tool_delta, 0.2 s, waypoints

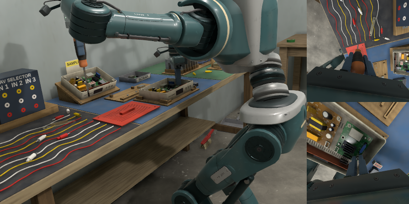R 84 339 1294, 1 100 0, -12 0 99, 8. L -247 122 954, 2 100 -1, -39 1 92, 29. Base. Camera 376, -3 31 95, 100 8 0

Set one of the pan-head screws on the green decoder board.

R500500507500500500498 L500500500500500500471 B500500500
